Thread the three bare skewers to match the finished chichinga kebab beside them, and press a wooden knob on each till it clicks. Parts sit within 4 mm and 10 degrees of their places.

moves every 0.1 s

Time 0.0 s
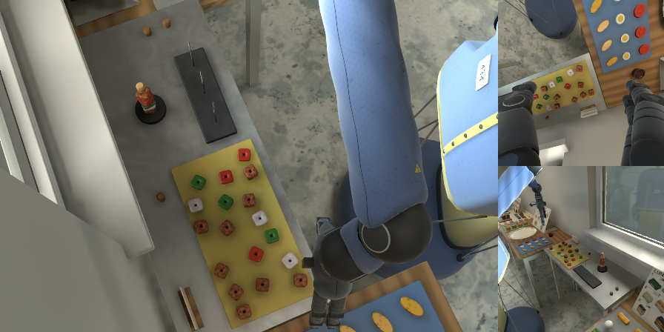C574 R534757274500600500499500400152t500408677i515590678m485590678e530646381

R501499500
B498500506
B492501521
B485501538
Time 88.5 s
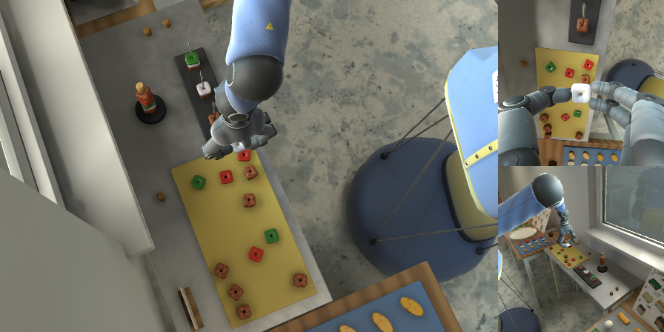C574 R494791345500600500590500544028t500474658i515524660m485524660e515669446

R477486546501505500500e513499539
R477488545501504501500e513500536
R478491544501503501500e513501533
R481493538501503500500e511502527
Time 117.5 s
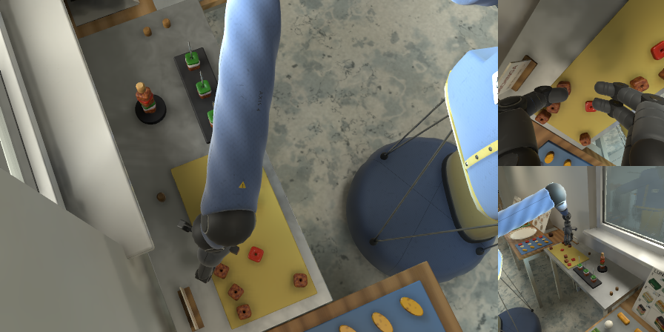C574 R484817289501600501543499590040t500468658i515530660m485530660e506685388

R503520463499494501500
R502516475499497501500
R501508488
hold
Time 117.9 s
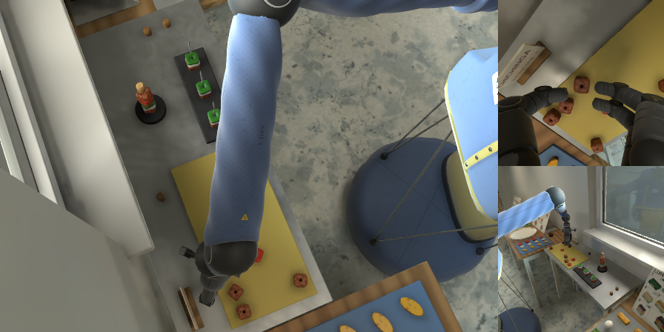C574 R484823280500600500540500592040t500468658i515530660m485530660e507691376

hold
R501499500
R501501499
R500509500
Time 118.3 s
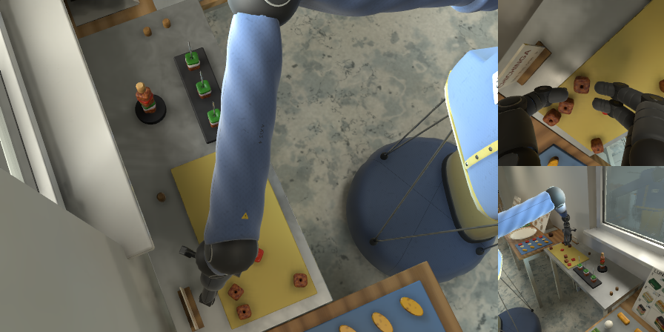C574 R484824280500600500540500592040t500468658i515530660m485530660e507691377

R499516501
R499519501
R500516500
R502509500
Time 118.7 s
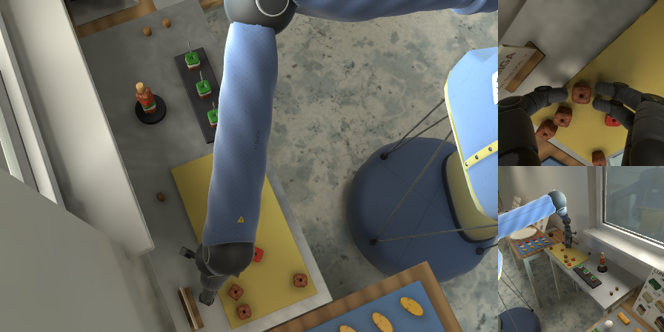C574 R483832281500600500540500592040t500468658i515530660m485530660e505696376

R502502499
hold
hold
Rt500506500i500496500m500496500
Rt500507500i500495500m500495500
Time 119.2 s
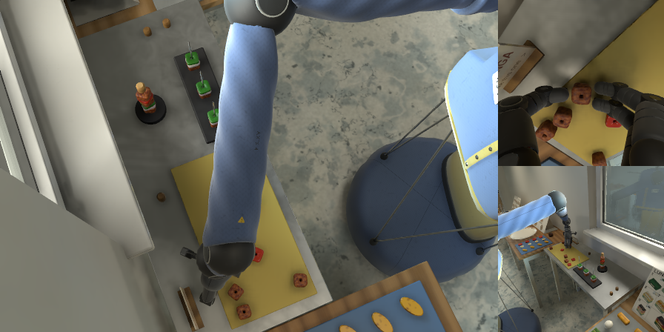C574 R484832280500600500540500592038t500469658i515530660m485530660e505697376

Rm500495500
Ri500495500m500495500
Ri500495500m500495500
Rt500497500i500495500m500495500
Rt500499500i500500499m500500499
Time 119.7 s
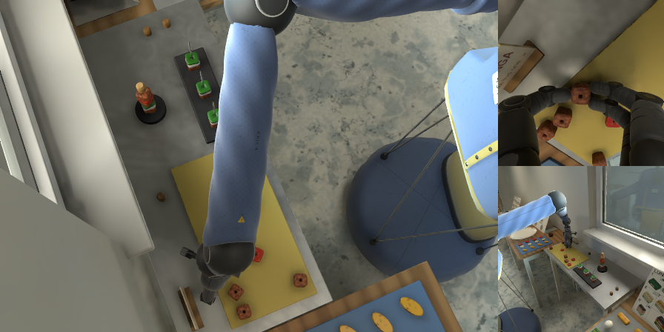C574 R484832281500600500540500592027t500473659i515522660m485522660e505697376

Rt500502498i500500499m500500499
Rt500505498i500500499m500499499
Ri500498499
Rt500504499i500496499m500496499
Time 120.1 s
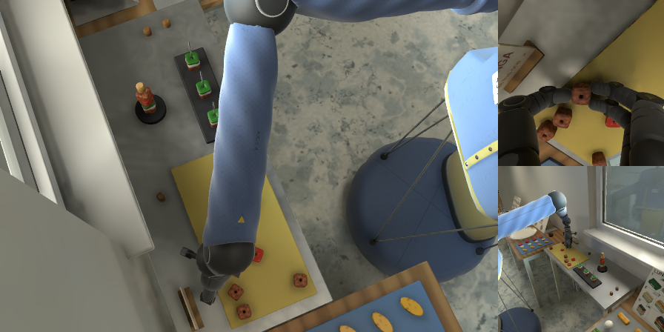C574 R483832281500600500540500592026t500475657i515523659m485523660e505697376

hold
R501498500
R501493500t500504499
R501487500
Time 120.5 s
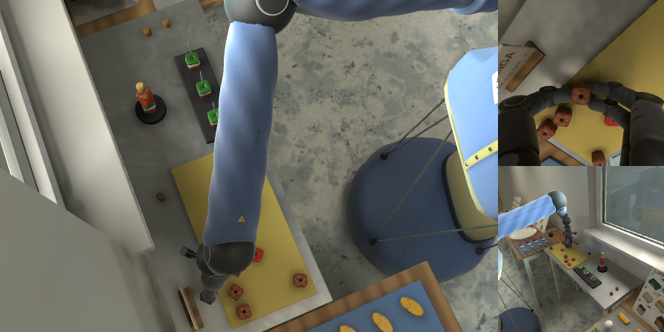C574 R483830281500600500540500592025t500475658i515523660m485522660e505696376

R501481500i500496499m500496499
R500476504
R498471515501501500500e502481514
R497468527500502500500e501477525
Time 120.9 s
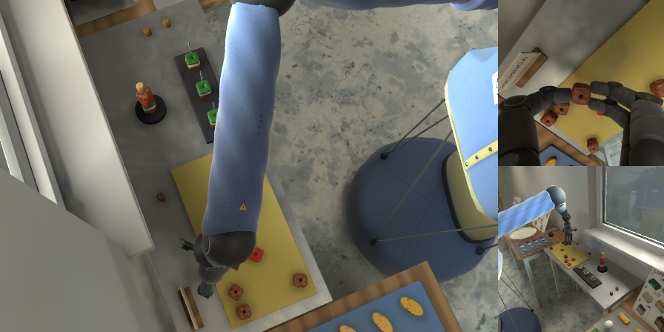C574 R483821284500600500540500592024t500475658i515522660m485522660e506689380

R496468537500505500500
R494471544500507500500
R493475547501509499500
R493477548501510499500
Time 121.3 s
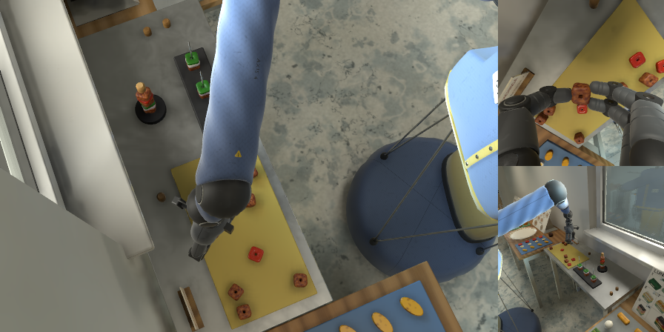C574 R480809301499600499549501587024t500475658i515522660m485522660e506680399

R494479548501510499500
R493480549500510500500e504489546
R493482549500510500500e506489545
R494483550501510499500
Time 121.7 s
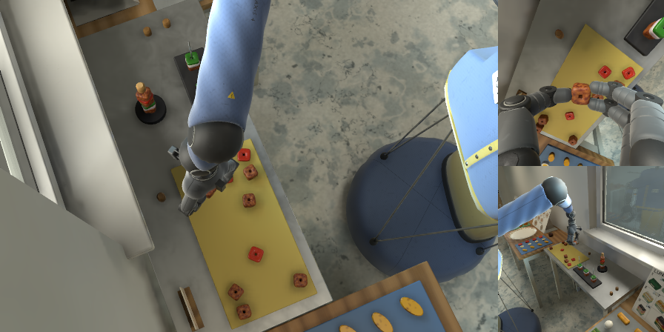C574 R477800325499600499563501578024t500475658i515522660m485522660e508675420

R494484550501510499500
R493484550501510500500
R493484550501510500500
R493485550501510499500e512495541
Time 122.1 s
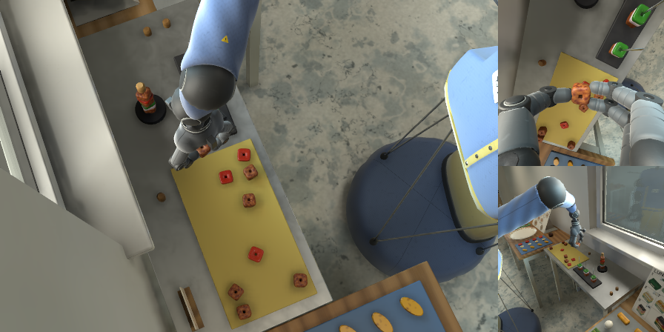C574 R473794347499600500574501568024t500475658i515522660m485522660e512672440

R493487551501510499500e513496541
R493487551501510500500e514497541
R493488551501510500500e515499541
R493489551501510500500e516500539
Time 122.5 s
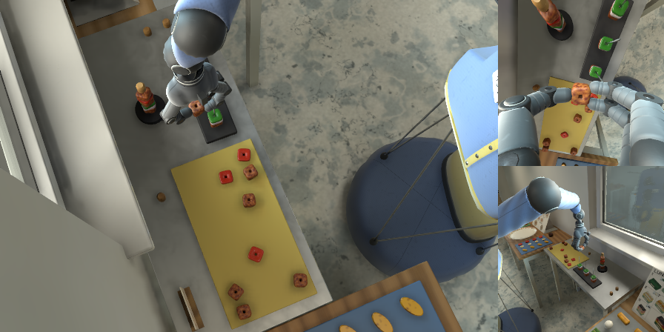C574 R470789370500600499583501556024t500475658i515522660m485522660e518671459

R493489551501510500500e516502538
R493490551501510500500e517503537
R493490551501510500500e517503535
R493492551501509500500e517504533
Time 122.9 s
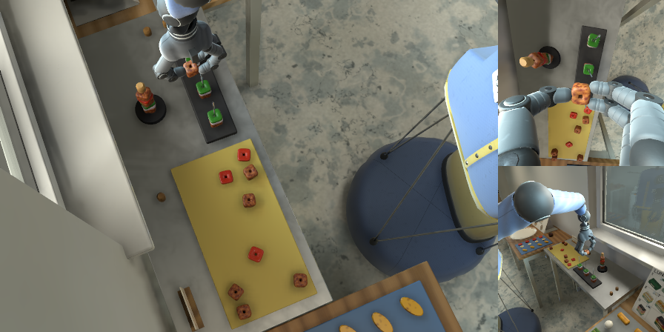C574 R466786392500600499590500543024t500475658i515522660m485522660e526671476

R493493551501507500500e517505532
R494494547501506500500e516506528
R496496537e513505522
R498498525e508504513
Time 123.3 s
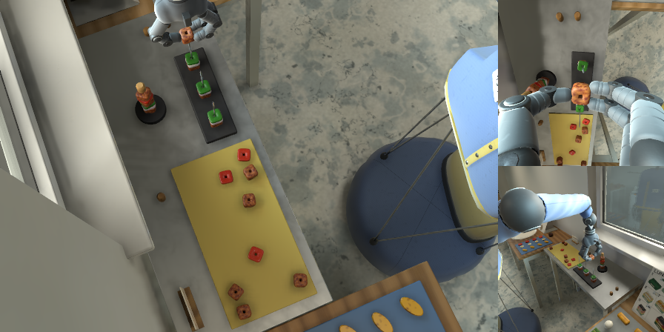C574 R464785409500600499593500537024t500475658i515522660m485522660e533673488

R498497514501500500500e504502507
R499498508
hold
hold
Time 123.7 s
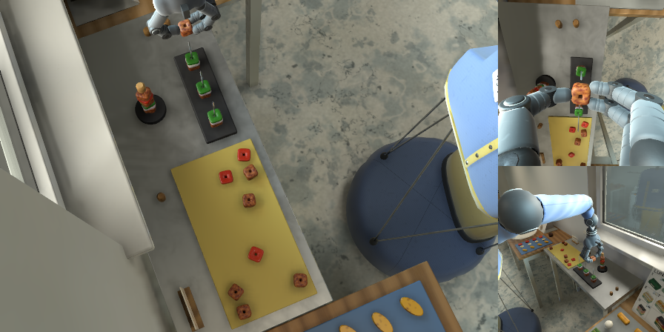C574 R463784414500600500593500537024t500475658i515522660m485522660e535673491

hold
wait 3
R501497499
hold
hold
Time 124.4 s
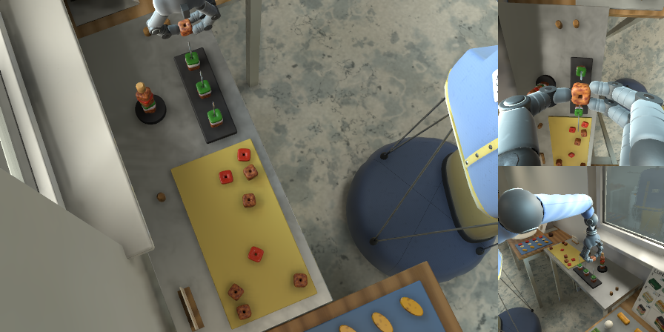C574 R463784414500600500593500537024t500475658i515522660m485522660e535673490

hold
R502510500500499500500
R501522501500498500500
R501528501
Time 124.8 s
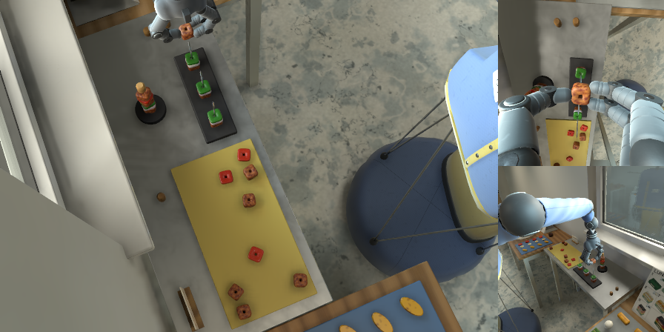C574 R463789414500600500592500538024t500475658i515522660m485522660e534675491

R501527499
R501520499e495511501
R502513499e497507500
R502514499e496509500
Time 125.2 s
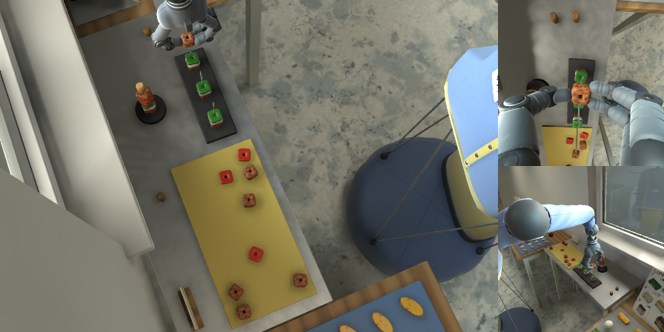C574 R463799414500600500592500538024t500475658i515522660m485522660e532679491

R502522499e494514501
R501532499e492519501
R501538499e490522499
R501533499e492519499
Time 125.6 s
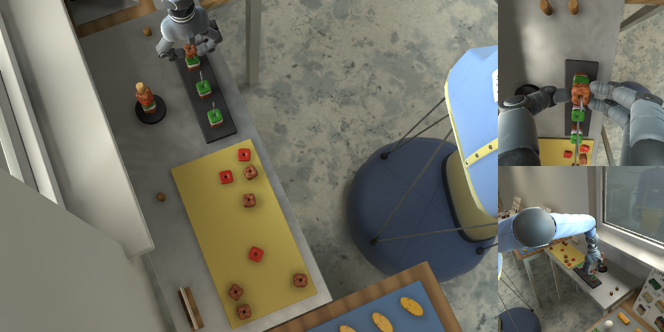C574 R463814414501600500592499538024t500475658i515522660m485522660e528686490

R501522499
R501510499
R501501499
hold
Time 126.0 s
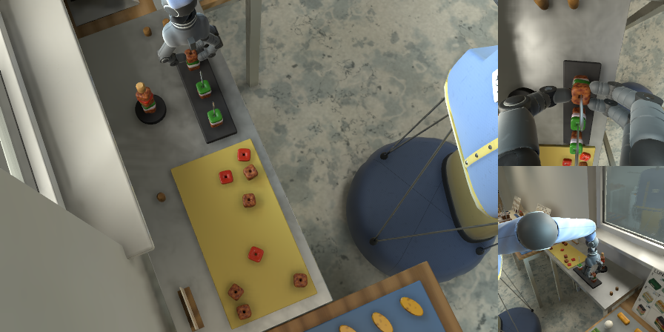C574 R463818414500600500592500538024t500475658i515522660m485522660e527689490

hold
Rt500503500i500497499
Rt500501500i500499500m500499500
Rt500499500i500501500m500501500
